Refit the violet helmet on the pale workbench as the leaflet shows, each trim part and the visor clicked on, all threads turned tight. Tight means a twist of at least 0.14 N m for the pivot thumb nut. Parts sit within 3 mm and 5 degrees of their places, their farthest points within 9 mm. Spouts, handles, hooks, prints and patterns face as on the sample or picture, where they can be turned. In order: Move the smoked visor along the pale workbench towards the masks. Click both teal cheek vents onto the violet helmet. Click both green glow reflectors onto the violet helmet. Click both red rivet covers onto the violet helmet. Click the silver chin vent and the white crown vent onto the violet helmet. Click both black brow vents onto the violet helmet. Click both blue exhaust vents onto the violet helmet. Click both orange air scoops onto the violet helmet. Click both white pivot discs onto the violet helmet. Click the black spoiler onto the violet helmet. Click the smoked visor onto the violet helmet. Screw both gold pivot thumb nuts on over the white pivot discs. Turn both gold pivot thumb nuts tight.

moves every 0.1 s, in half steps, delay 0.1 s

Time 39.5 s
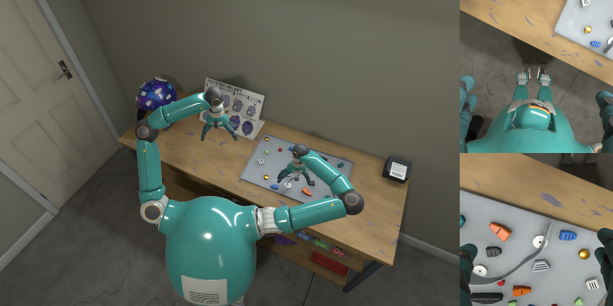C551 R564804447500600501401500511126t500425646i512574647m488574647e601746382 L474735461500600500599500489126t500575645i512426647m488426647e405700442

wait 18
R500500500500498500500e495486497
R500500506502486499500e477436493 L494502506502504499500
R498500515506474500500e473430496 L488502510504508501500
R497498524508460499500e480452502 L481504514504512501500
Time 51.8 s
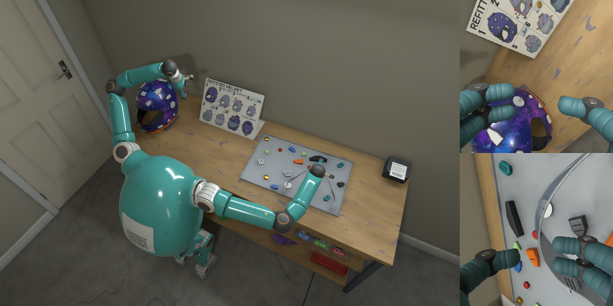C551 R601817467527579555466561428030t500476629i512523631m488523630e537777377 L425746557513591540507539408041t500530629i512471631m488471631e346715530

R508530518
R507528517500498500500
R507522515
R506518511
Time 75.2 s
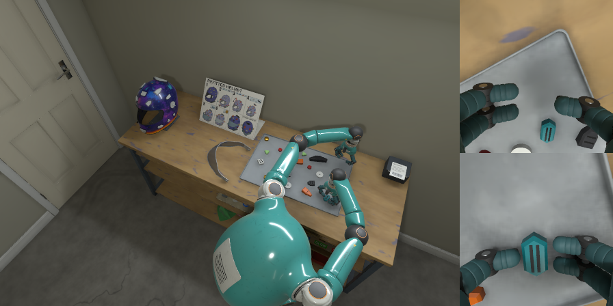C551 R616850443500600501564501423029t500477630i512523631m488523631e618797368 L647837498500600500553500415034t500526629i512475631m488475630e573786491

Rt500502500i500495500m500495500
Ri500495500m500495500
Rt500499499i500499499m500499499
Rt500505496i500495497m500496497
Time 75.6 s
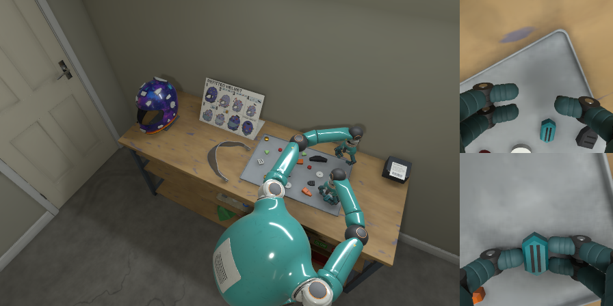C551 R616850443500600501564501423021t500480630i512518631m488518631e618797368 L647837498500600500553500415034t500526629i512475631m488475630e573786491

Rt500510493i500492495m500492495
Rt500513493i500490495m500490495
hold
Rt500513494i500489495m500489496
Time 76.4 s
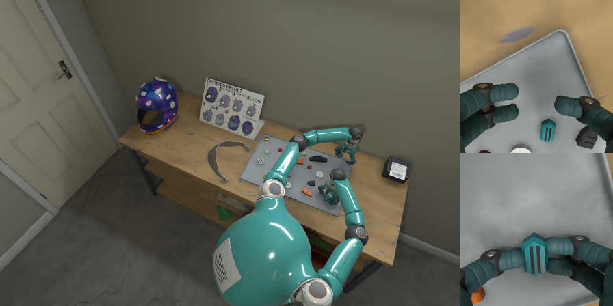C551 R616850443500600501564501423019t500481628i512516630m488517630e618797368 L647837498500600500553500415034t500526629i512475631m488475630e573786491

R503460491 L481488481500502500500
R507442470e526482475 L469482470500504500500
R514436452e540478460 L460484460
R518446438e550470444 L460500460500504500500
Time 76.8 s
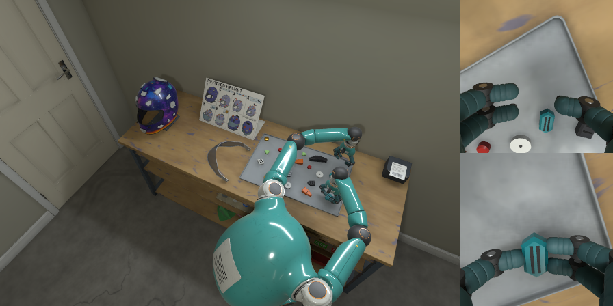C551 R616844441500600501564501423018t500481629i512516630m488517630e621794366 L645836495500600500552500415034t500526629i512475631m488475630e569784493

R519462433e548472441 L466516467
R517478442 L481524479499502503500
R513488456498500501500e526486462 L491524492
R507496477 L499518496
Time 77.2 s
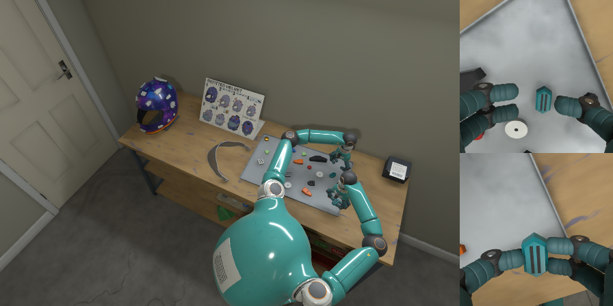C551 R620833427500600501564501423018t500481629i512516630m488517630e631789354 L636837487500600500550500413034t500526629i512475631m488475630e562784496

hold
L500500500
hold
R500500500 L497500499
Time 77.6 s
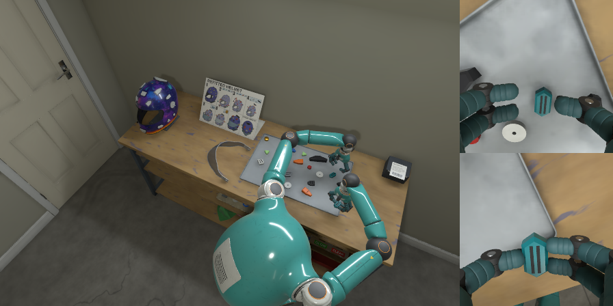C551 R621833424500600500564501423018t500481629i512516630m488517630e632788351 L636839487499600500550500413034t500526629i512475631m488475630e562785496

L491504490
L484510482
L481514479e483490507
L481518479e482492504
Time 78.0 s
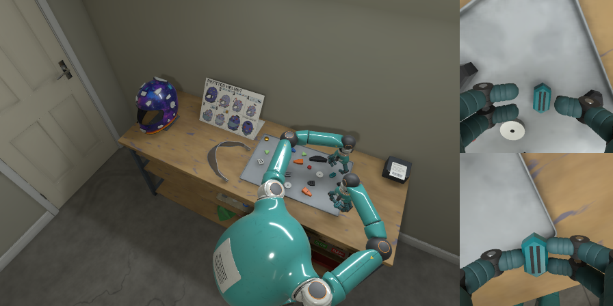C551 R621833424500600500564500423018t500481629i512516630m488517630e632788351 L634840485499600500550500413034t500526629i512475631m488475630e561785497

L483526480e485504505
L488536487
L494534494
L499528498
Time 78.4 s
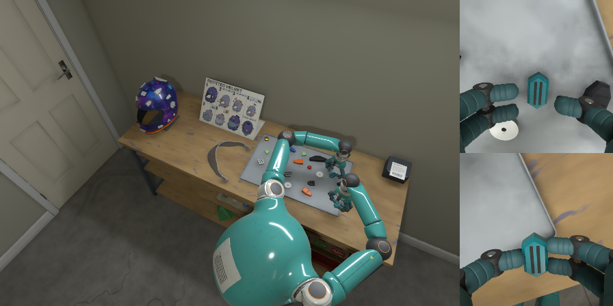C551 R621833424500600500564500423018t500481629i512516630m488517630e632787351 L631846481499600500550500413034t500526629i512475631m488475630e558785498

L500520500
L500514500
L500510500
L500508500
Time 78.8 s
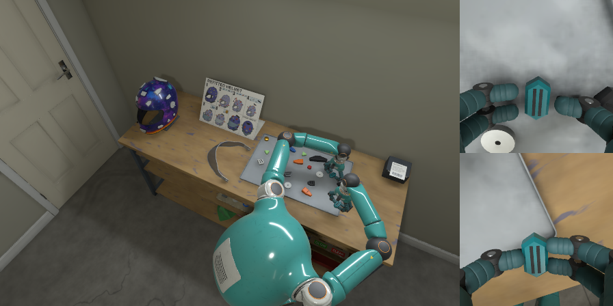C551 R621833424500600500564500423018t500481629i512516630m488517630e632787351 L631851480499600500550500413034t500526629i512475631m488475630e558787498

hold
hold
Lt500494500i500505500m500505500
hold
Lm500505500
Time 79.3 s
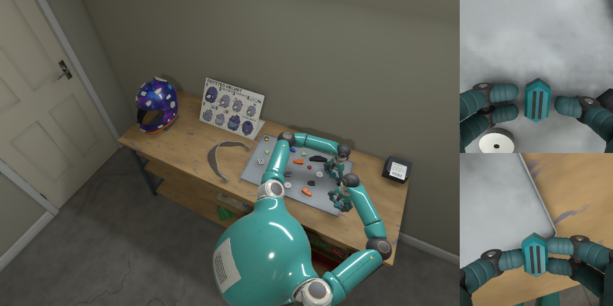C551 R621833424500600500564500423018t500481629i512516630m488517630e632787351 L630851480499600500550500413032t500525629i512476630m488476630e558787498

Rt500512494m500489494 Li500505500m500505500
Lt500498500i500505500m500505500
Lm500505500
Lt500500499i500501499m500501499
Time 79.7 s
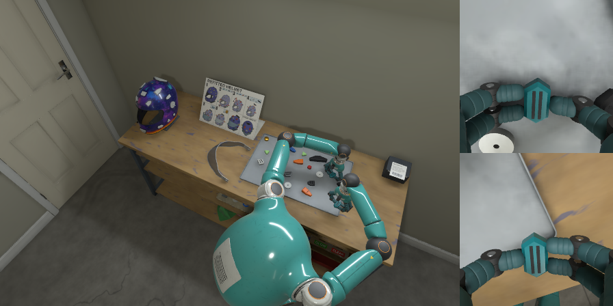C551 R621833424500600500564500423018t500481629i512516630m488516630e632787351 L631851480499600500550500413021t500520629i512482630m488482631e558787498

Lt500495496i500505497m500505497
Lt500489494i500508495m500508495
Lt500488494i500509496m500510496
Lt500487495i500510496m500511496
Li500511496
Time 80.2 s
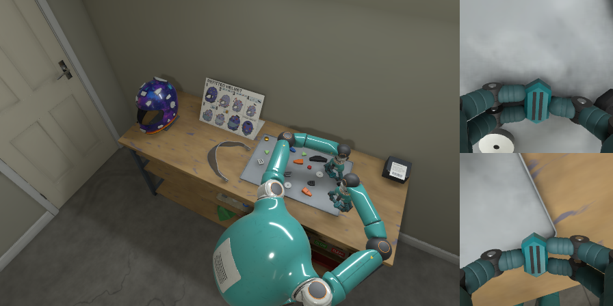C551 R621833424500600500564500423018t500481629i512516630m488516630e632787351 L630852480499600500550500413019t500519628i512483629m488483629e558787498

hold
Lt500488494m500511495
hold
R509498495 L499490496
R522496485499500498500 L494472487496496501500
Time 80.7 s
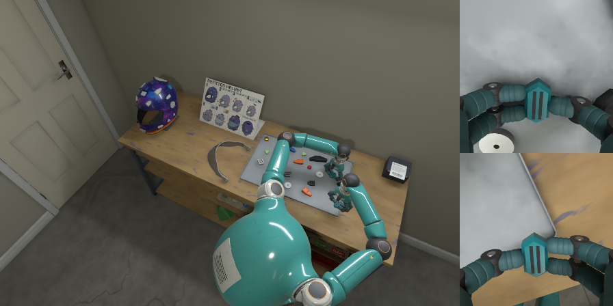C551 R621833424500600500564500423018t500481629i512516630m488516630e632787351 L630852480499600500550500413018t500519629i512483630m488483630e558787498

R540494473499498496500 L484456469490488503500
R556490459497498497500e521482460 L471446448485480505500
R566486450497498497500e524472449 L461442430482476510500
R568484443497498497500e522476445 L456444420479472513500
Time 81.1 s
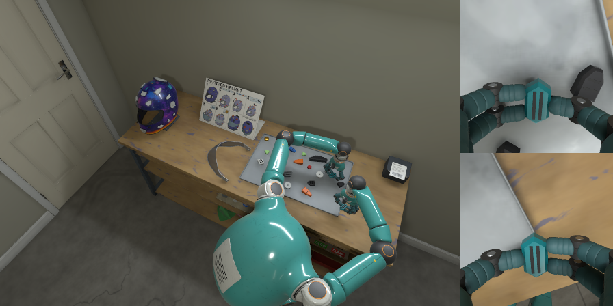C551 R629831418502600499564498423018t500481629i512516630m488516630e635785345 L627843473498600493557496418018t500519629i512483630m488484630e556784498

R571482438 L454444414477470514500
R567484435497498499500 L451450413478468515500
R564484431 L451450413479468519500
R562482430 L454448414477470520500
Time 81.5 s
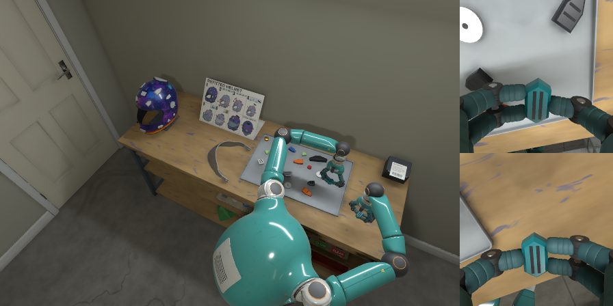C551 R644828405503600498565496424018t500481629i512516630m488516630e640782333 L617831455491597476574490434018t500519629i512483630m488484630e553780499

R559480427e511470434 L454448414477470520500
R554480426498502501500e506468433 L454448414478470524500
R551478423501502502500e504482432 L454444414479470526500e499480496
R548480420 L455444416479472526500e499480496
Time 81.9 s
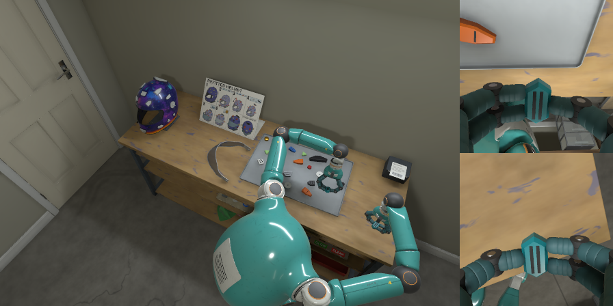C551 R657824389503600497565496424018t500481629i512516630m488516630e643777318 L606819435484590458589494454018t500519629i512483630m488484630e552777499

R544480419501502502500 L456444420481474525500
R535484426501502504500 L459448429483476524500
R527488439503502503500 L467458441486480521500
R519490454 L476468457488486516500
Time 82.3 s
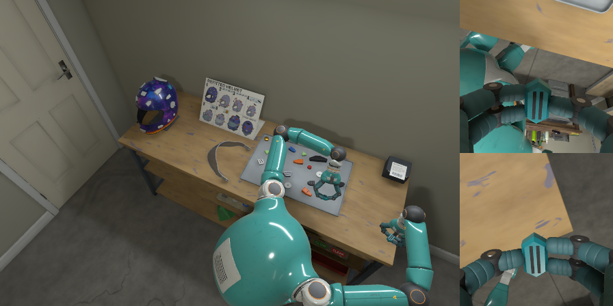C551 R667819371501600498564498423018t500481629i512516630m488516630e643776303 L596807418478579443596507473018t500519629i512483630m488484630e552774498

R512492471503500501500 L485480473491492511500
R505498488501500502500 L494492489
hold
hold
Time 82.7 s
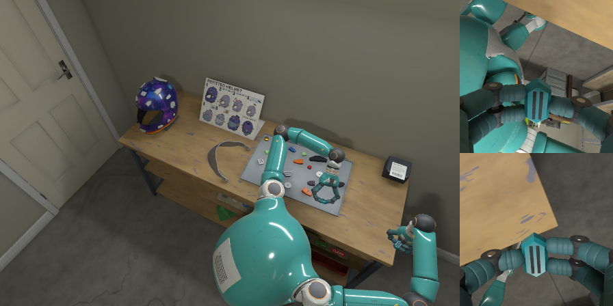C551 R669818364500600500564500423018t500481629i512516630m488516630e642776297 L593802411476574437597514479018t500519629i512483630m488484630e552773498

L500500500
R500494500 L500496500
R500482500e498492501 L500484500e503498501
R500466500501500497500e496480501 L500470500501500497500e504492501
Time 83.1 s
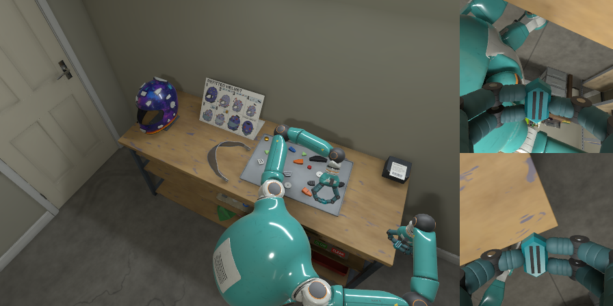C551 R669817364500600500564500423018t500481629i512516630m488516630e642776297 L593801411476574437597514479018t500519629i512483630m488484630e552773498

R501454502e494468502 L500458500e504484501
R500446500e494460506 L498448501e506474498
R500440500e491454505 L498444501e505466496
R498454501e490458503 L497454499500500500500e503468497
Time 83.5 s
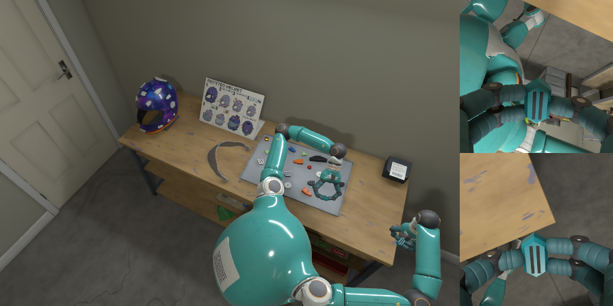C551 R669807365501600501564500423018t500481629i512516630m488516630e641769298 L592792411477574437597512479018t500519629i512483630m488484630e554769497

R498466501499500498500e490464501 L499466498e499472496
R500462500e488460502 L500464500501500497500e496468495
R500456500e486454502 L500458500e494464494
R498460501e484456503 L498460501e496466493
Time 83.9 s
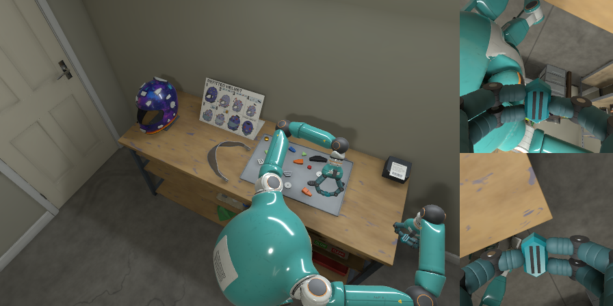C551 R669799364502600500564499423018t500481629i512516630m488516630e639760299 L592784411477574437597512479018t500519629i512483630m488484630e553762496

R500464500502500499500e482458504 L500464500e494468494
R500462500e478452505 L500462500e493466490
R500464500500500500500e474450510 L500462500e490464488
R502478499499500503500e471456515 L503474501501500502500e489470487
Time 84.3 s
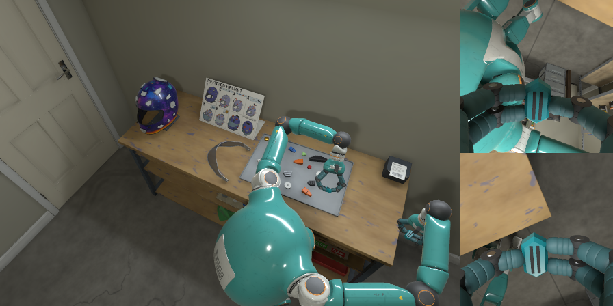C551 R669788364502600501564499423018t500481629i512516630m488516630e635749300 L592774411478575437597511479018t500519629i512483630m488484630e552755494

R503498501e478476515 L504490501499500504500e494488487
R503514501499500503500e492498509 L504504501e502506493
L504508501
hold
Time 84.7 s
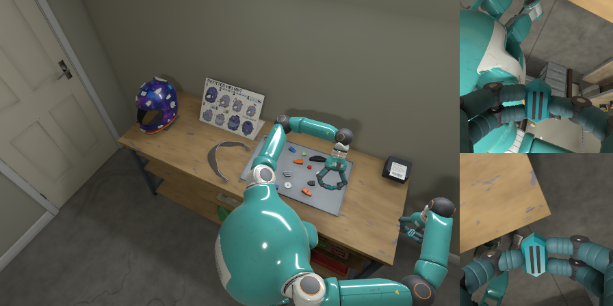C551 R669787365500600500564500423018t500481629i512516630m488516630e630744303 L592771411476574437597513479018t500519629i512483630m488484630e551752492

hold
L496496499500500500500
B499501500
B498503501
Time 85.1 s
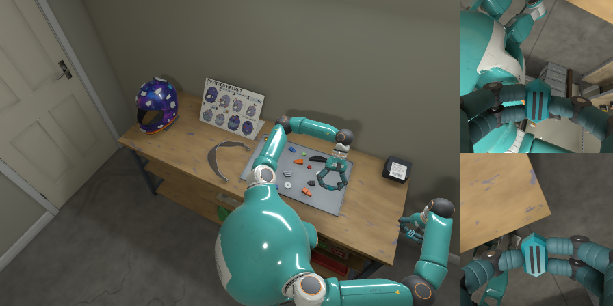C551 R669787364500600500564500423018t500481629i512516630m488516630e631744303 L593771411476574437597513479018t500519629i512483630m488484630e551752492

B495507504
R499496503500500500500 B491511506
B488515508
B485519510
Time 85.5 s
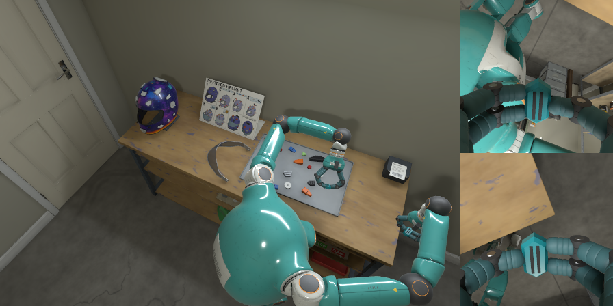C551 R668787367500600500564500423018t500481629i512516630m488516630e628744306 L591771413476574437597514480018t500519629i512483630m488484630e547752494

B482523512
B480526514
B477529515
B475532516
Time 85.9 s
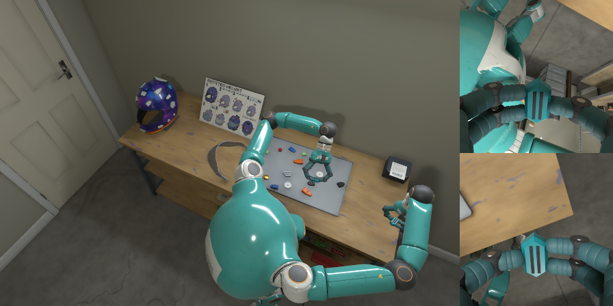C551 R656787380500600500567500426018t500481629i512516630m488516630e620744317 L577771423479574436598514484018t500519629i512483630m488484630e532752502

L498498501 B473534517
B472535519
B472536519
B471537520
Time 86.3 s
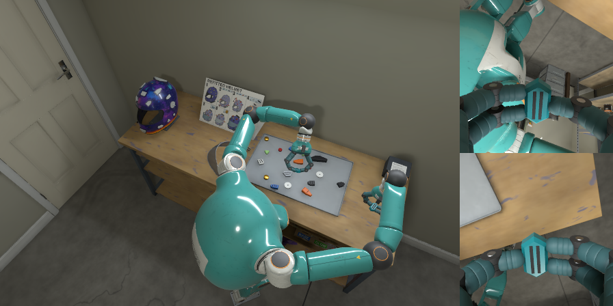C551 R640787398500600500571500430018t500481629i512516630m488516630e607744333 L559771437482574435598514489018t500519629i512483630m488484630e510752513

B470537519
B471536519
B472535519
B473534518
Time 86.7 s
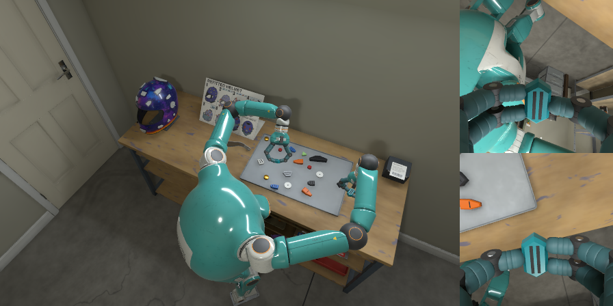C551 R620787417500600500575500434018t500481629i512516630m488516630e591744350 L537771451486574434599514495018t500519629i512483630m488484630e483752524

Rt500512495m500488493 B474533517
B475531516
B477529515
B480525513
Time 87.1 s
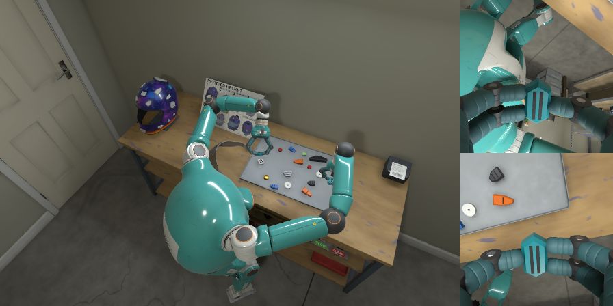C551 R604787431500600500578500438018t500481629i512516630m488516630e577744364 L519771461489574433599514499018t500519629i512483630m488484630e459752532

B483522512
B486518510
B489514508
B492510505
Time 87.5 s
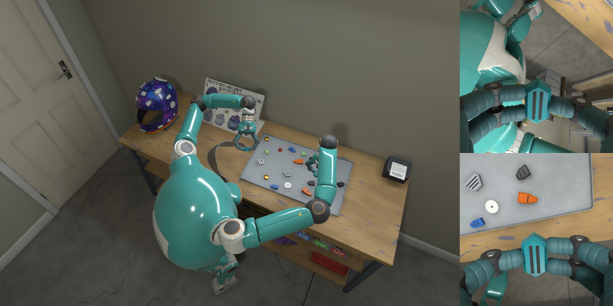C551 R588787443500600500581500441018t500481629i512516630m488516630e566744373 L502771469492574433599514504018t500519629i512483630m488484630e443752537

B496506503
hold
B499503501
B497506502
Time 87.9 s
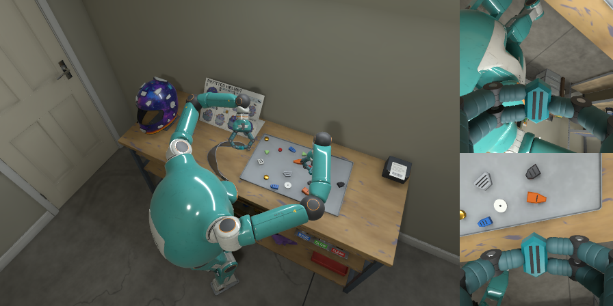C551 R584787446500600500581500442018t500481629i512516630m488516630e563744376 L498771471493574433599514505018t500519629i512483630m488484630e438752539

B495510504
R494496502500500500500 B494514506
B493518508
B491521510
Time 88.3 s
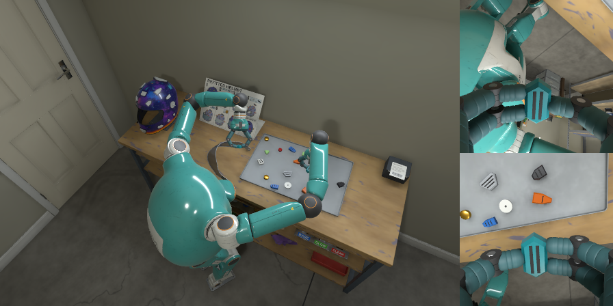C551 R581787450500600500582500443018t500481629i512516630m488516630e560744380 L494771474494574433599514506018t500519629i512483630m488484630e433752541

B489524511
B488527512
B487529513
B486531514
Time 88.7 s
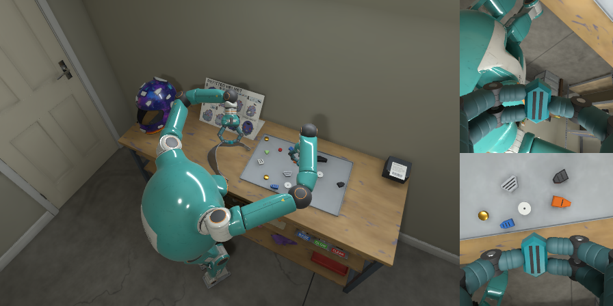C551 R570787460500600500584500445018t500481629i512516630m488516630e551744390 L483771482496574433599514509018t500519629i512483630m488484630e419752547

B485533515
B485535515
B484537516
B484537517
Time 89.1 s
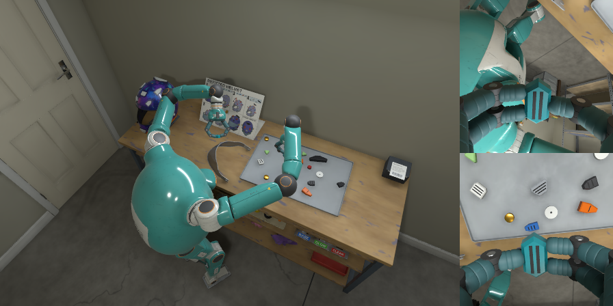C551 R554787475500600500586500449018t500481629i512516630m488516630e539744404 L466771492499574433598514513018t500519629i512483630m488484630e400752555

B483538517
B483538517
B483538517
R500500500 B483537517
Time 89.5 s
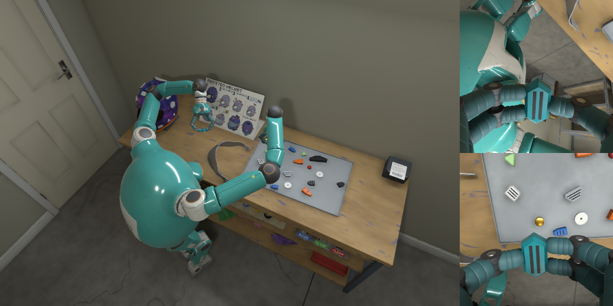C551 R535787491500600500589500454018t500481629i512516630m488516630e524744419 L447771504502574433597514519018t500519629i512483630m488484630e377752563

B484536516
B485535515
B486533515
B486531514
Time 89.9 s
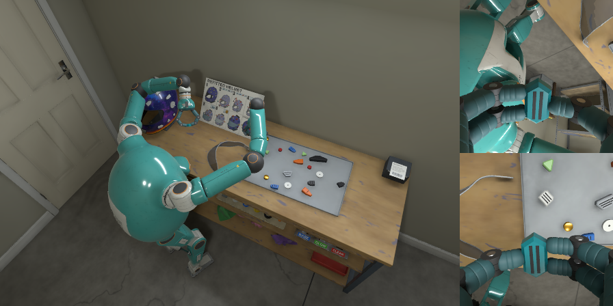C551 R516787506500600500591500458018t500481629i512516630m488516630e508744433 L427771514506574433596514523018t500519629i512483630m488484630e355752569

B487528513
B489526511
B490523510
B491520509
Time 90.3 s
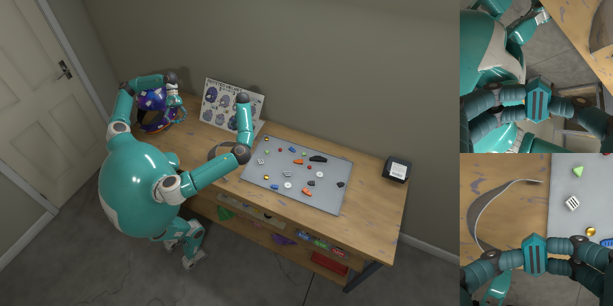C551 R502787515500600500592500462018t500481629i512516630m488516630e496744443 L413771520508574433595514527018t500519629i512483630m488484630e337752573

B493516507
B495513505
B496509504
B498505503
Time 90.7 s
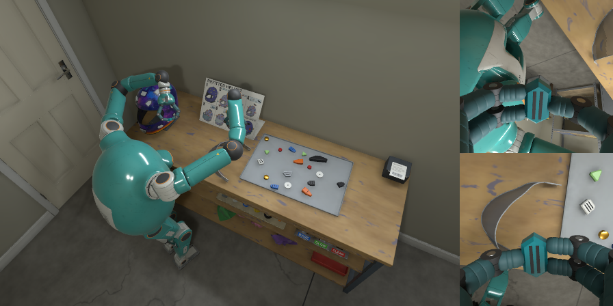C551 R492787522500600500593500464018t500481629i512516630m488516630e488744449 L402771525510574433595514529018t500519629i512483630m488484630e326752575

hold
hold
R498508488508486504500 L484510501499492504500
R488516476518470509500 L459522503498482507500
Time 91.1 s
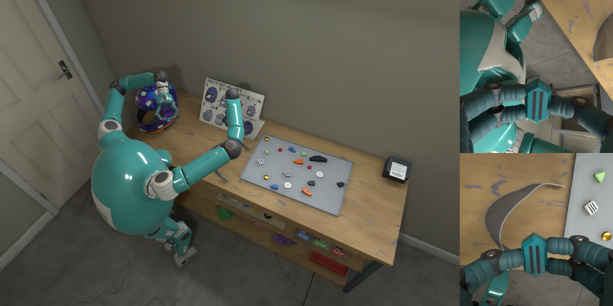C551 R490787523500600500593500464018t500481629i512516630m488516630e487744450 L400771526510574433594514530018t500519629i512483630m488484630e324752576

R475524468527454512500 L434536504495472510500
R463530468535442512500 L419546509494464514500
R449538472545436509500 L410554514493458517500
R439540479550434507500 L407556519489456518500
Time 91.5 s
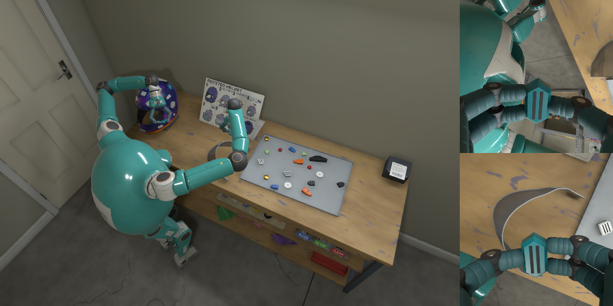C551 R485792518490598517599511498018t500481629i512516630m488516630e494751435 L388778527518573434585522547018t500519629i512483630m488484630e304749571

R427540489551434503500 L409558523487454519500
R418540499554436498500 L410558526486452517500
R411540509558440492500t500513494i500490496m500489495 L410560533485450517500
R405542517562442489500 L411560537482450516500e480430431
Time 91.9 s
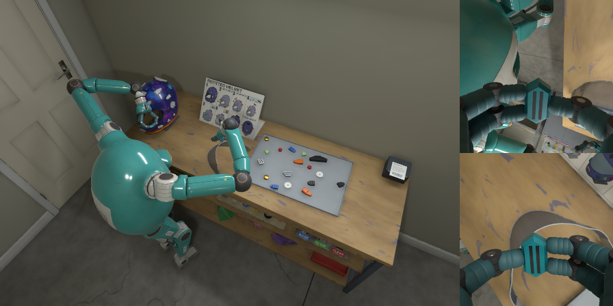C551 R469800516473586544587502549018t500481629i512516630m488516630e497765418 L368791532532570436560537571018t500519629i512483630m488484630e281727550

R397540524562448485500 L415560542478450515500
R393538532562454483500 L418560547475448514500
R393538538561460481500 L420562551473448513500
R394534542559466479500 L421560554472448511500
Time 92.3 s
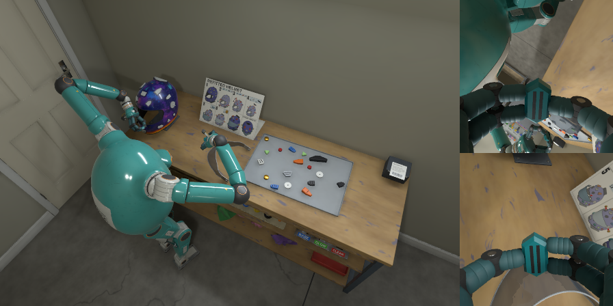C551 R447809522460564566560464571018t500481629i512516630m488516630e494782413 L349804541549564440525555580018t500519629i512483630m488484630e278717540

R394532544556472478500 L426558559469448510500
R395530546554478479500 L430558564464446507500
R396530550552482477500 L434556571461446502500
R397528553550484478500 L441552577460446498500
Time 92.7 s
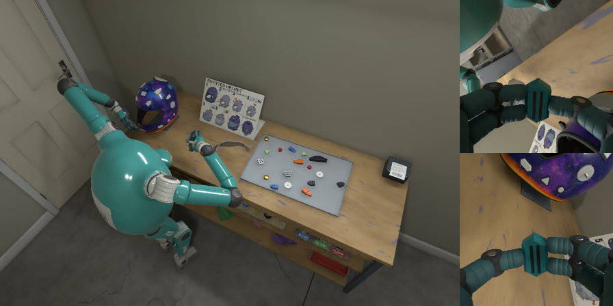C551 R423816532452540578536428559018t500481629i512516630m488516630e485801420 L333817554567554450490574566018t500519629i512483630m488484630e277723544

R400526555548488479500 L449548583458446492500
R400526557544492480500 L456542585455448485500
R401524559542494480500 L468530586457450478500
R404522560540496481500 L480518582462454472500
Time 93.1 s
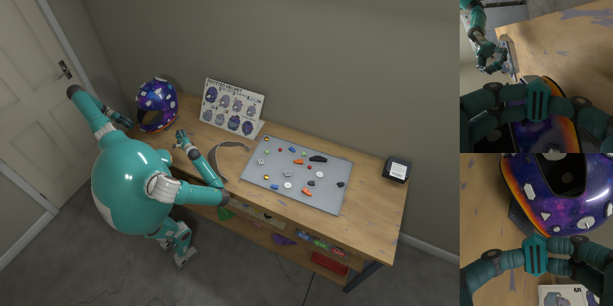C551 R400821544448519584517407531018t500481629i512516630m488516630e468817431 L321827572587536466474592531018t500519629i512483630m488484630e277742554

R411520557534498483500 L494502569471460469500
R421516554527500485500 L505492555482464468500
R440510544520500490500 L510486539489472472500
R460508532511500494500 L510488524493480479500
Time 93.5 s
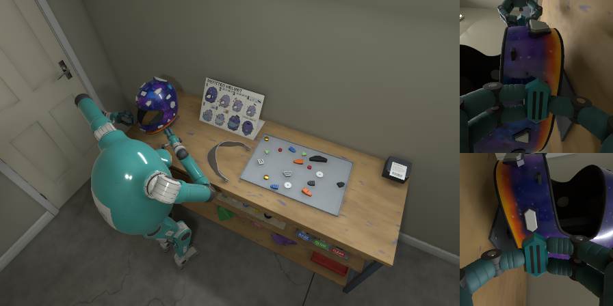C551 R380825557448503585503400506018t500481629i512516630m488516630e448826443 L319828588599510490491600503018t500519629i512483630m488484630e278759557

R481504519506500498500 L506492511
L503496503501496496500
hold
hold
